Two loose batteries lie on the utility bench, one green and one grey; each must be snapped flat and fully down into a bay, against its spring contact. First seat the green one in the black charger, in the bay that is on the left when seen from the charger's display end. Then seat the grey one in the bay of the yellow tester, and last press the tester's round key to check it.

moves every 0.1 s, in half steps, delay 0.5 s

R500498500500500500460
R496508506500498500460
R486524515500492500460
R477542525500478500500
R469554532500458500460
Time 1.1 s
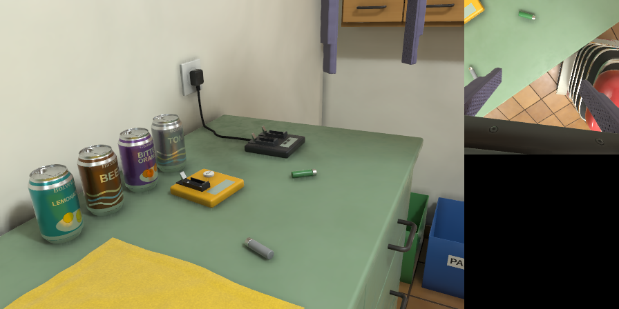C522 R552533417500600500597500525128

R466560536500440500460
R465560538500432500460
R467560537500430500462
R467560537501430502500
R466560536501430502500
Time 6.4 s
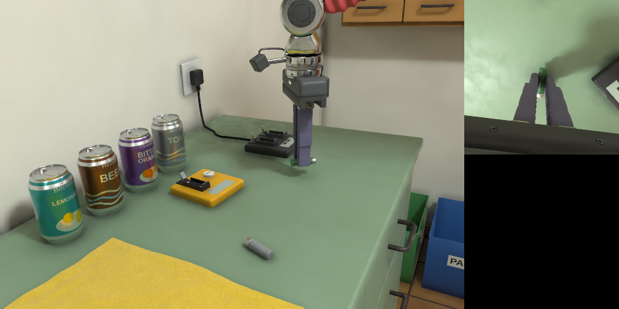C522 R529582441498600500490500600013

R466504578506532511500
R475508556505520507500
R483514536503510503500
R491508516
hold
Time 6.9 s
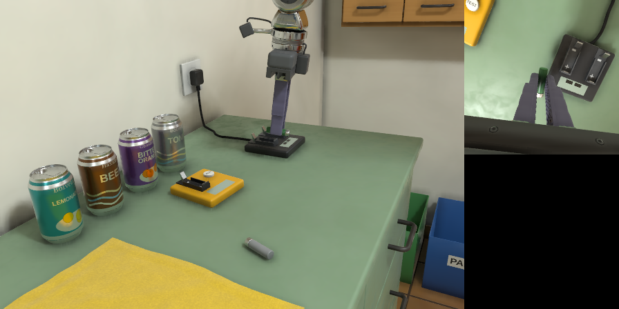C522 R518575465486599505535500594013

hold
R502498499
hold
R502506499
R502516499
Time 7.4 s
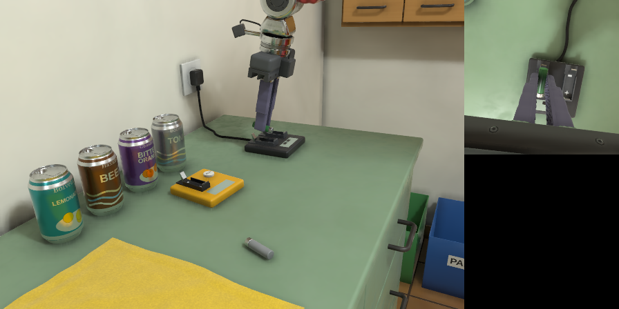C522 R512577478483598510550500586013

R502520499
R500516500
R500512500
R502508499
R502504499
R501502497500500500510
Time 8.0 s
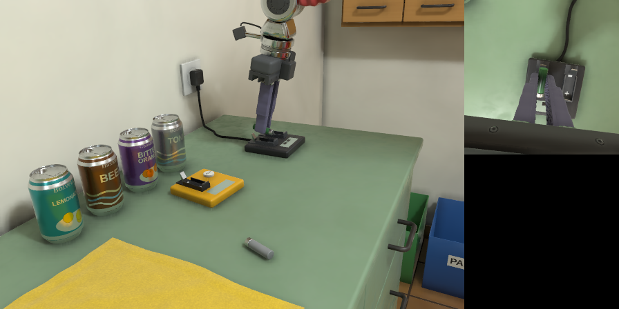C522 R513579478482598511550500587013

R499500498500500500507
hold
R500498500
hold
hold
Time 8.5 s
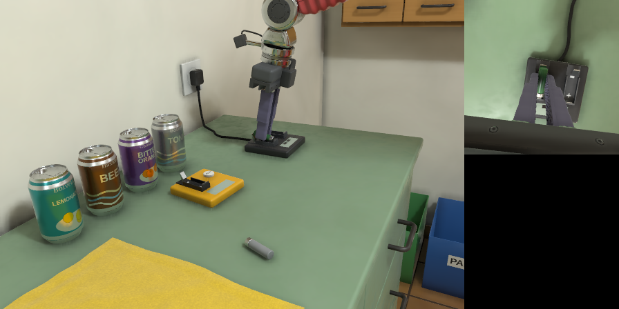C522 R513583478482598511550500587013

hold
hold
R500488500495500491500
R500480500489500483500
R502480499485500476500
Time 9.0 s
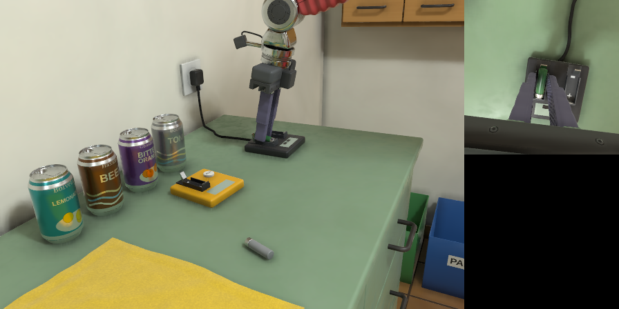C522 R513583478482598511550500587020

R505482496485500476500
R505490496489500483500
hold
hold
R500498500500500500480
hold
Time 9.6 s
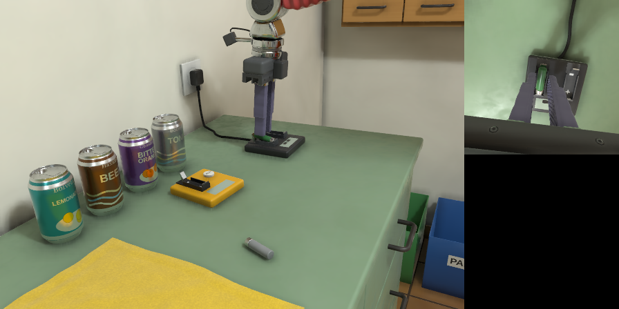C522 R513580478495600503550500587020

hold
hold
hold
hold
hold
R499504498
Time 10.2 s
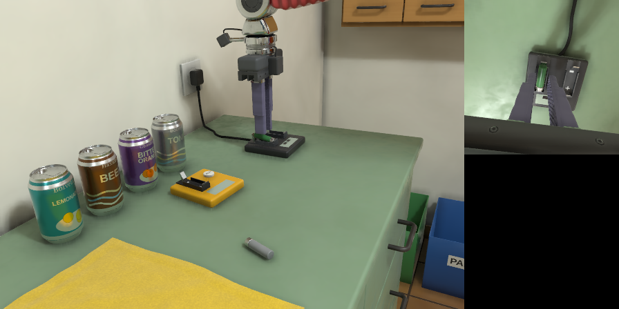C522 R513579478500600500550500587015

R500510500
R500514500
R502512499
R501512497
R500508500
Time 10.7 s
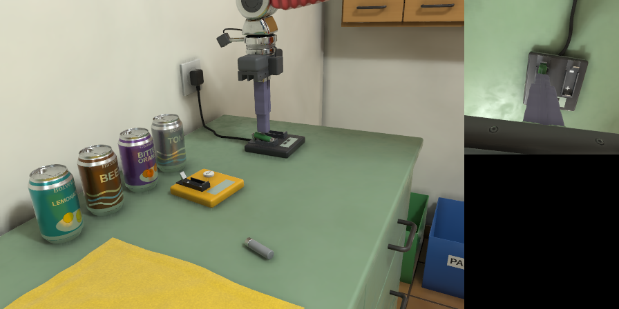C522 R513579478500600500550500587000

hold
hold
hold
R499482498500500500540
R499458492500498500500
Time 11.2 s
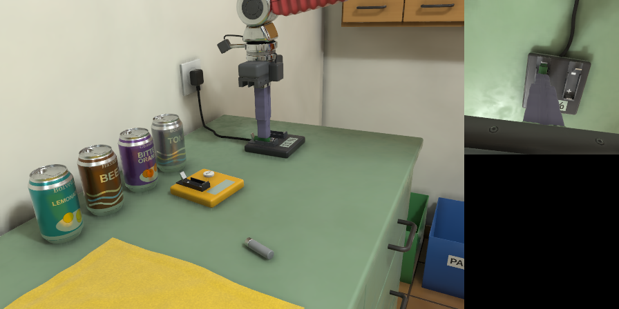C522 R513582478500600500550500587000

R497438463500486500500
R494440430500470500500
R493460409500450500500
R491484405500432500500
R492498407500424500500
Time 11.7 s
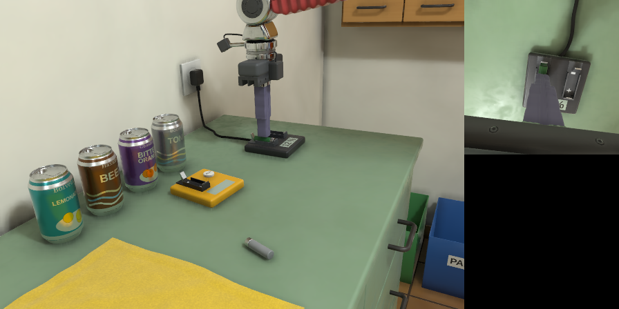C522 R513580478500600500550500587000

R494498413500422500500
R494498417500422500500
R494498417498422501500
R493500415498422501500
R494500417500422500500
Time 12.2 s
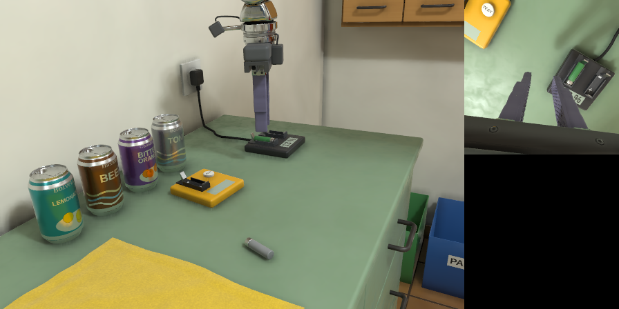C522 R512571458500600500511500599039

R494498417500422500500
R494498417498424501500
R492498418498424501500
R494500417500422500500
R494500417500422500500
